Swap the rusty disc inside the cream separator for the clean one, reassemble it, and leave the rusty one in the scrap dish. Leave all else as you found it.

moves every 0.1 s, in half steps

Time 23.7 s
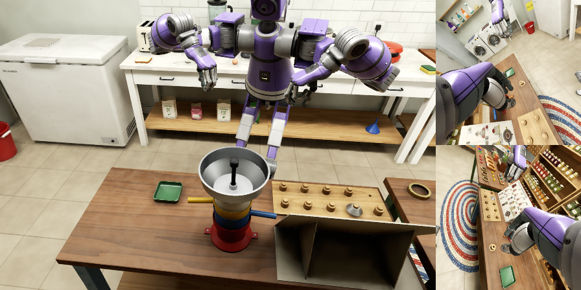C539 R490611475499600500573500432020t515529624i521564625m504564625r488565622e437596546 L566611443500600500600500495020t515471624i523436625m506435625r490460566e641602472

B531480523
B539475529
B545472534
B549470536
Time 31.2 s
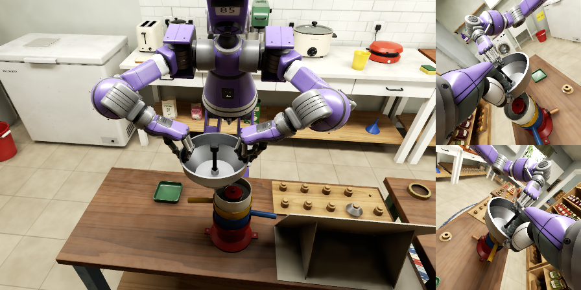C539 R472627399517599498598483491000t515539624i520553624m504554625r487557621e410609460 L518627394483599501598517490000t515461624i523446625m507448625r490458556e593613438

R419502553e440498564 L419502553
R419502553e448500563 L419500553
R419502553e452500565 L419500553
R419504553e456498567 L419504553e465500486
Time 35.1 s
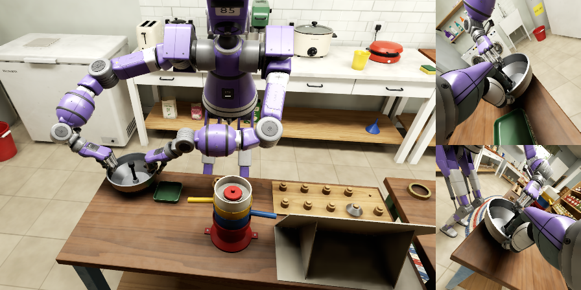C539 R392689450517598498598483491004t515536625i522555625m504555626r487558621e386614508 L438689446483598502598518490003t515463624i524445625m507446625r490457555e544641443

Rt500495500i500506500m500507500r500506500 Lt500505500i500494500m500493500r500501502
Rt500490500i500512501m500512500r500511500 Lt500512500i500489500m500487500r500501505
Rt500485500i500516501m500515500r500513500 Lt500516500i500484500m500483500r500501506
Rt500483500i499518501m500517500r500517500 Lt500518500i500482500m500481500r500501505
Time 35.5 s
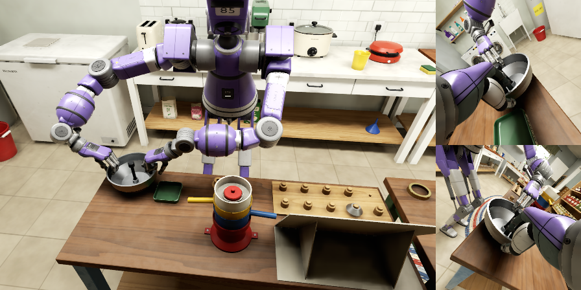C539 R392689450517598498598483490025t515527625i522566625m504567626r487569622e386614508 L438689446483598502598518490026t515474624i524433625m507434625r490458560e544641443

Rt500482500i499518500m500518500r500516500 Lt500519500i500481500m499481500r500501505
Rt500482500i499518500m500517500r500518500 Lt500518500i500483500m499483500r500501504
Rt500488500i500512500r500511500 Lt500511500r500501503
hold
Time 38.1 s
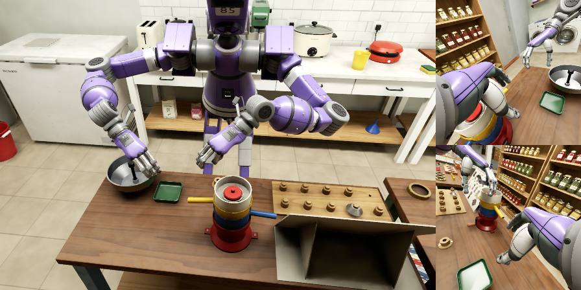C539 R444654416536593504554483418071t515504625i521590626m504590626r487590622e387610500 L494644412465593511568517571071t515496624i524410625m506411625r490459566e597628445

R583482449509534491500 L587470447512468503500
R583480449509534491500 L587478443512466505500
R581482447512534493500 L586492439512466505500
R583484449512536493500 L586506435512466503500
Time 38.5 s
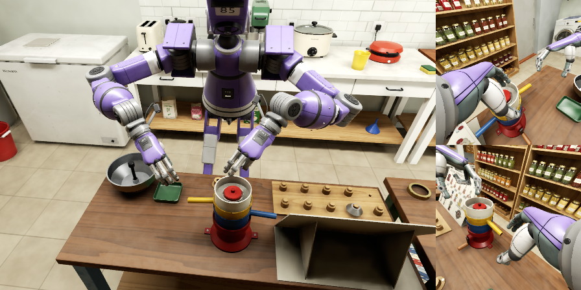C539 R463650405542591502531488406071t515504625i521590626m504590626r487590622e392613486 L513639400459591510547512588071t515496624i524410625m506411625r490459566e608622451

R581490449511536491500 L582518435512466503500
R573506455509534491500e548518431 L565532444512466505500
R570524460510534493500 L547548455512466503500
R564542468510532493500 L519568475512468503500
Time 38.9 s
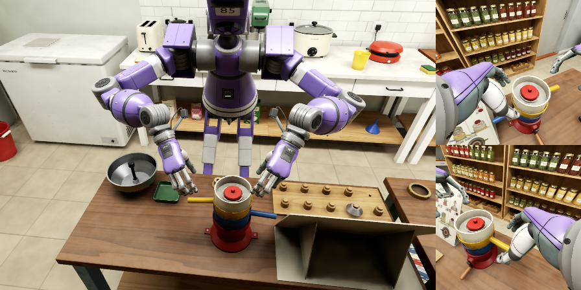C539 R482650393547588498502496400071t515504625i521590626m504590626r487590622e403618470 L530645386453588507519502598071t515496624i524410625m506411625r490459566e612623455

R557552475510528493500 L496580492510470503500
R543546479508522496500 L488572503508476504500
R529532486504516498500 L490548503504484502500e492518504
R516518493502510498500 L494524502502492500500
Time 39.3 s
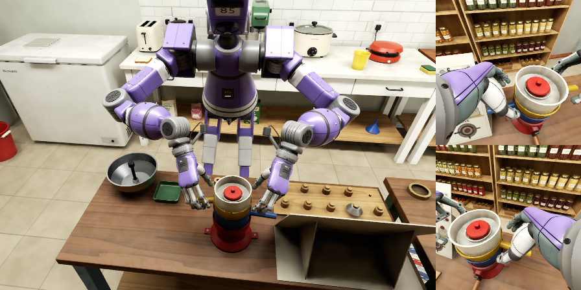C539 R492660389549587494485502401071t515504625i521590626m504590626r487590622e413625463 L528660385450586504501496600071t515496624i524410625m506411625r490459566e610630457

hold
L498502502
hold
R500502500 L500504500
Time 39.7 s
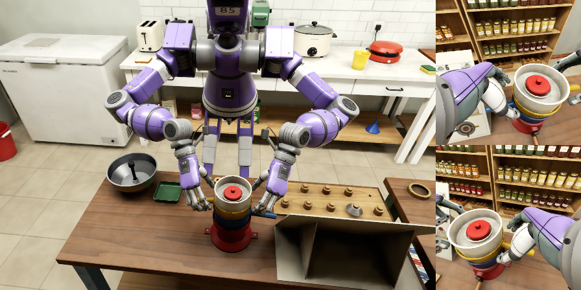C539 R493661388550586494484502401071t515504625i521590626m504590626r487590622e413626463 L528661385450587504500496600071t515496624i524410625m506411625r490459566e609630457

R502520500 L498520500
R506540500 L494538500
R508550500 L494548498
R510548499 L494550498
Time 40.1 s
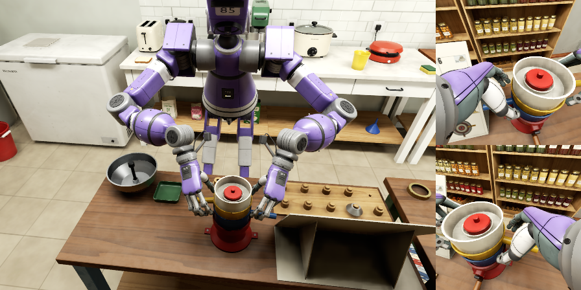C539 R494668388550586494484502401071t515504625i521590626m504590626r487590622e415629464 L527668385450587504501496600071t515496624i524410625m506411625r490459566e608633457

R514542499e512516497 L488542501
R516526497 L484528501
R518514497 L482512501
R518502499 L482500501
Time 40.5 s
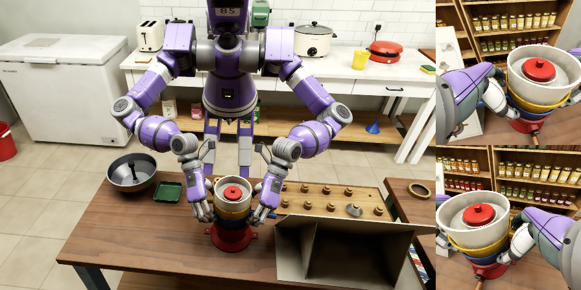C539 R497674388550586494484502401071t515504625i521590626m504590626r487590622e418632463 L524674385450587504501496600071t515496624i524410625m506411625r490459566e605637457

R512486499 L488486503
R504470500i500501500r500498500 L496470500
R502452502t502505500i500498500m500498500r500495500 L498452500e505476490
R502434500i500497500 L498436500
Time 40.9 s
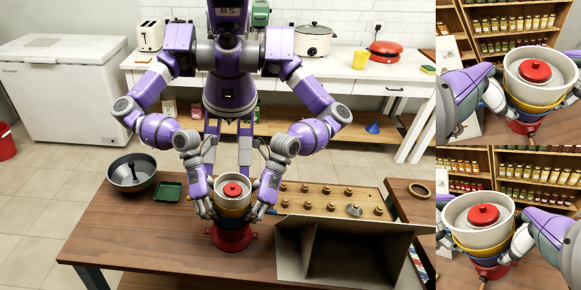C539 R498669388550587494484503401072t514504625i521591626m504590626r487588622e418630461 L523669385450587504500496600071t513496624i523410625m506411625r490459566e605635456

R502416500 L498418500t503500500
R498408500i500495500m500498499r500498500 L494408500i501501501
R478412499i500496500r500498500e480452493 L476412501i501502501
R454428499t503502500i501497500 L450430501
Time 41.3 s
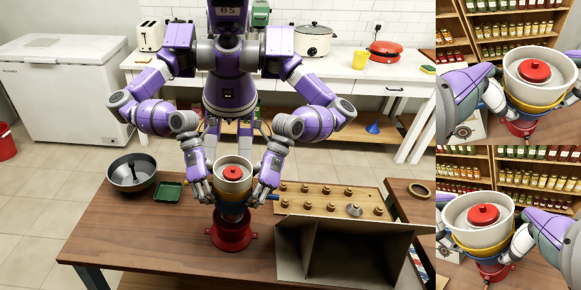C539 R497651388550587494484502401068t514505624i520590625m504587625r487585622e416622459 L521651385450587504500496600072t514497624i524409625m506411625r490459566e604628451

R426458498m500501500 L422460499
R406484498i501499500 L404486498t503499501e427500454
R398498498t502501500 L396498498t503498501i501503500e419502457
R400498498i500499500 L396498500e415504461
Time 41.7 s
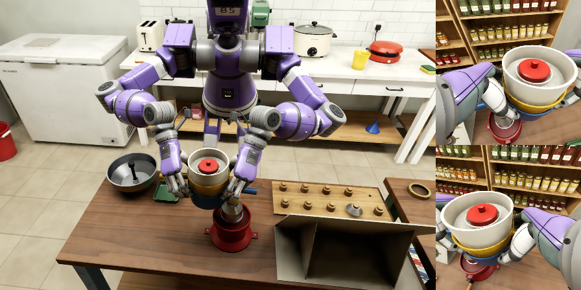C539 R478646387550587494484502401069t514505624i521590625m504587625r487584622e405617468 L502646385450587504500495600073t515498624i524410626m506411625r490459566e590628442

R402500498 L396500500i500501500m500501500e412504467
R400502498 L394504498t501494500i500502500m500503500r500500499e410502473
R404518498 L400518498r500500497e415506483
R408538500 L406538500t501494500i500503500e419514491
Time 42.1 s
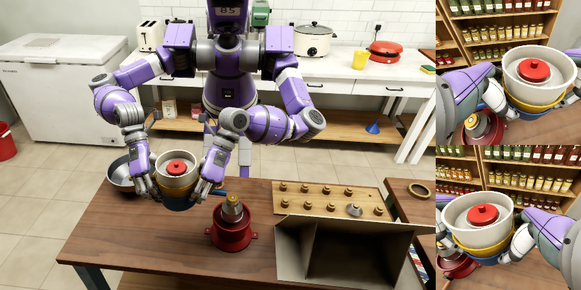C539 R456647387550587494484503401069t514505624i520590625m504588625r487584622e397615478 L481648384450587504501495600070t514496624i524409625m506413625r490459565e571629436

R424558499 L422558499t501496500m500501500r500500497e434522502
R436574498t502501500i501499500 L434574500t502498500i500503500r500500497e442528509
R446580499 L444580499t501498500i500502500r500499498e451530515
R452586501 L448586501t502499500m500499500e453532517
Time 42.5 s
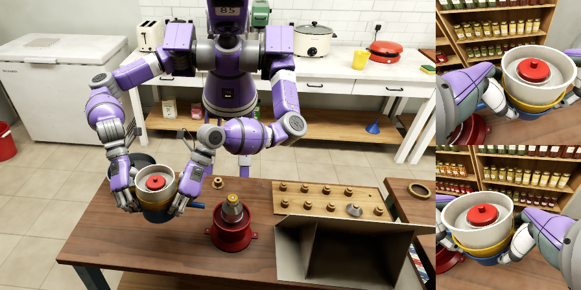C539 R443660386550586494484503401070t514504624i520590625m504588625r487584622e395618484 L467660384451587504501495600069t514495624i523409625m506414625r490459561e558634437

R460588500 L458586501i500501500r500500501e459532519
R470590500 L468588500e465530520
R482590499 L478590501r500501502
R490586499 L488584501t502499500
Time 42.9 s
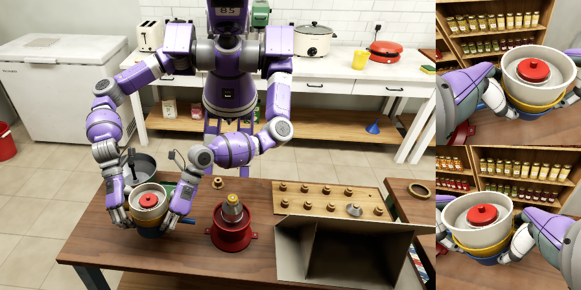C539 R434682386550586494484503401070t514505624i520591625m504588625r487584622e396625485 L458682384450587504501495600070t513496624i523409625m506413625r490459562e550641442

R498568500 L496564500
R500550500 L498546502r500500501
R502524500 L500522500
L500506500
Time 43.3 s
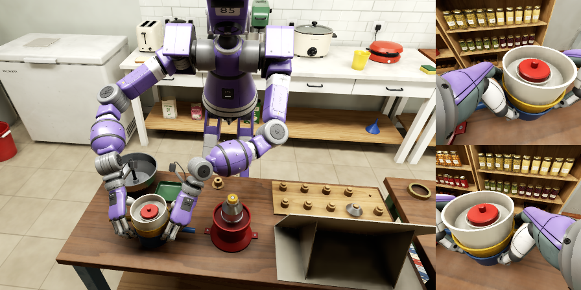C539 R434693386550586494484503401070t514504624i521591625m504588625r487584622e399630484 L458693384450587504501496600070t514496624i523409625m506413625r490460563e547644445

hold
hold
R502508500t501500500 L500508500t501500500i501501500
R502516500i500499500 L500518500i500501500
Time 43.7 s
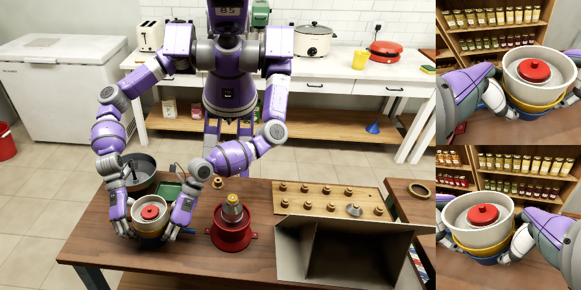C539 R434694386550587494484502401070t514504624i520591625m504588625r487584622e400630483 L458694384450587504500496600070t513496624i523409625m506413625r490460564e547645445

R500520500t500499500i500501500r500501500 L498520500t500501500i500499500
R498516500t500499500i500502500m500502500r500502500 L500514500t500501500i500498500m500498500
R486504501t500498500i500503500m500503500r500503500 L514502499t500502500i500497500m500497500
R472486502t500497500m500503500r500503500 L528488498t501502500m500497500e534496492
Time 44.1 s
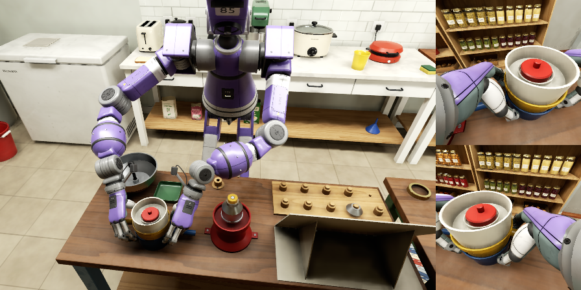C539 R432696386550586494484502401074t514503624i520593625m504590625r487586622e400631483 L460696384450587504501496600074t513498624i523407625m506411625r490460564e548646446

R474460504i501500500m500502500r500506500 L528462498i500501500m500497500r500500501
R484442503t501499500e479466509 L518442497r500500502
R490444501i500498500r500504500 L510444497t501500500i501502500
R494462500t501501500 L506462500
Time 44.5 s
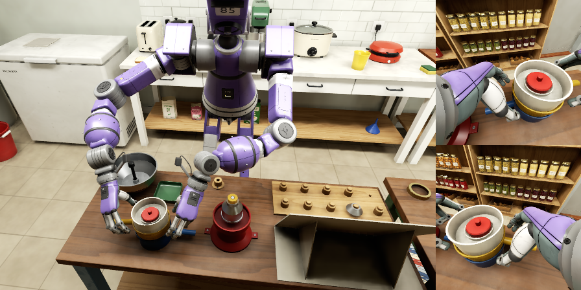C539 R429685387550587494484502401075t515501624i521592625m504591625r487592622e397626485 L463685383450587504500496600075t514499624i523408625m506409625r490460565e554643443

R496480500 L504480500r500500501
hold
hold
hold
R500480500498492506500t500507500i500493500m500495500r500495500 L504486500498506498500t501492500i500507500m500506500
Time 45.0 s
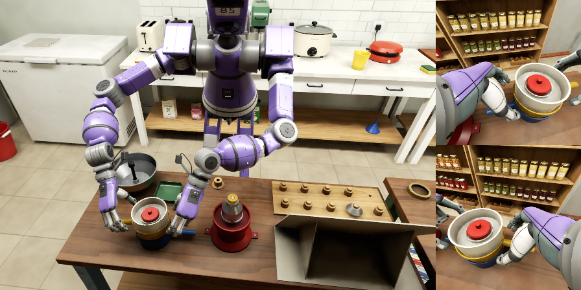C539 R428683387550586494484502401074t515502624i521591625m504591625r487592622e396625486 L464684383450587504500496600075t514498624i524408625m506409625r490460566e555642442

R502458500497486512500 L510468499496514494500t501487500i500513500m500511500
R502434498497480516500t500507500i501494500m500495500 L516448499493522490500t500486500i500514500m500512500
R504424500497474520500t500505500i501496500m500495500r500495500 L520440501491526487500t500495500i500502500e528456474
R512424501495470522500t500508500i500495500m500498500 L522434501491528485500t500493500i500503500m500503500r500500499
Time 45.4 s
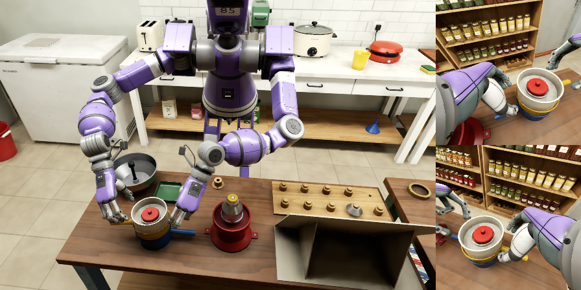C539 R428671387540592498498499400060t515510624i521584625m504585625r487586622e395620485 L467674383457590506515500599050t515485624i524421625m506421625r490460566e560636438

R524432505493468524500t500502500i500498500m500499500r500499500 L524430501491530485500t500500501m500501500r500501500
R543452511495470524500m500499500r500499500 L528436502493532486500t500497500i500505500m500504500r500501500
R561472518495472522500 L534446502493530486500t500492499i500504500m500506499r500500499
R576484523495472522500e505488484 L542456501491530487500t500498500i500501500m500501500r500499500
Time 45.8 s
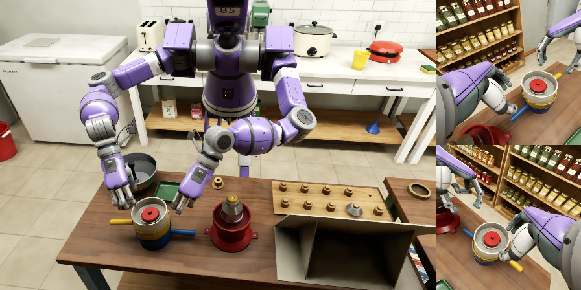C539 R436660389522597501522496402055t515512624i521582625m504583625r487584622e395615482 L474660384469595509537504593043t515482624i524424625m506425625r490460566e566626434

R584490525495470522500 L550462503491530485500t500494500i500503500m500503500
R582494525495472522500 L558472504491530485500t500503501i500500501m500499501r500500501
R576494525495474520500 L566478504491530487500t500502500
R559494518497478514500 L568484504491530487500i500499500e555474507
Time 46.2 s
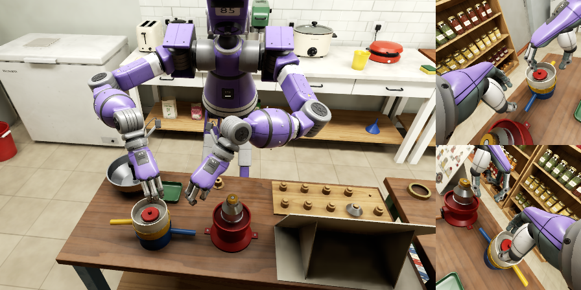C539 R453658395505600500542498409056t515512624i521582625m504583625r487583622e397615477 L487654385482598507558505581040t515480625i524425626m506425625r490460566e577621434

R541498514499484510500 L568484504491532487500
R520498507500492506500 L568484506493530484500
R506500502 L568488506493530484500
L562498504491528487500
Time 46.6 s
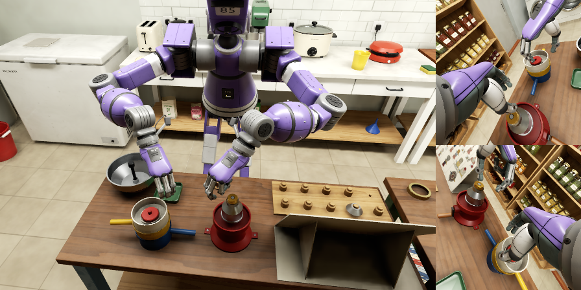C539 R459658397500600500549500413056t515512624i521582625m504583625r487583622e399614475 L502650386494600503576502565042t515481624i524425625m506425626r490460566e588616436

L552514505493522488500
L532530502498514492500
L512540501
L502540500500502500500
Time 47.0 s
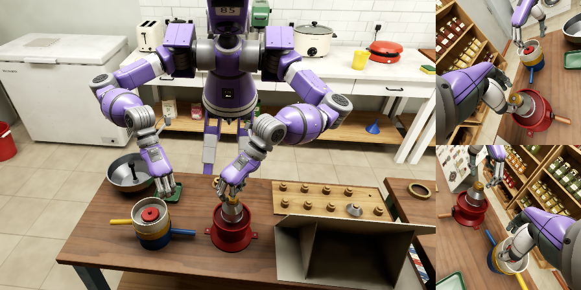C539 R459658397500600500549500413056t515512624i521582625m504583625r487583622e399614475 L510656386500600500583500556042t515481624i524425625m506425626r490460566e593617439

L500534500
L502520500
L500508500
hold
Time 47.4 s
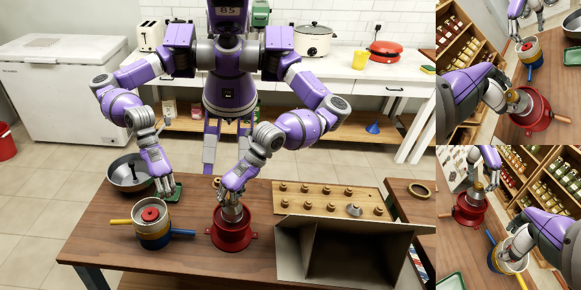C539 R459658397500600500549500413056t515512624i521582625m504583625r487583622e399614475 L510661386500600500583500556042t515481624i524425625m506425626r490460566e593620440

hold
Lt500497500i500503500m500503500
Lt500491500i500508500m500509500
Lt500488500i500512500m500513500
Lt500489500i500512500m500512500
